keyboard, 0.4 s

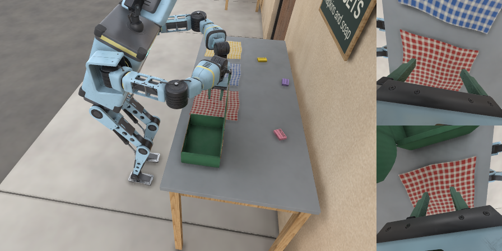R 146 863 1068, 0 100 1, -98 -1 18, 52. L 176 870 1228, 0 100 0, 99 0 -16, 110. Base. Camera 973, 0 71 70, 100 0 0

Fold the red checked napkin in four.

R> d1 f16 x3 L> f17 x14
